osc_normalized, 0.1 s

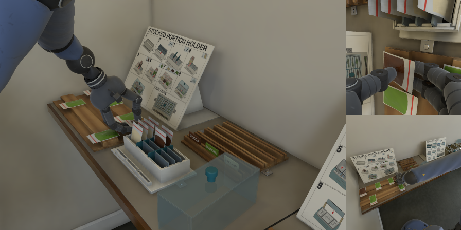R 699 34 42, 52 3 -85, -85 -4 -52, 21, tips 0 -23 176, 15 21 178, -15 21 178. Base. Camera 343 -853 518, 45 78 -44, 86 -50 -1

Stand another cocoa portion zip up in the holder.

[-0.009, 0.001, -0.010, 0.000, 0.000, 0.000, 0.85, 0.000, 0.009, 0.000, 0.000, -0.011, 0.000, 0.000, -0.011, 0.000, 0.000, 0.000, 0.000]
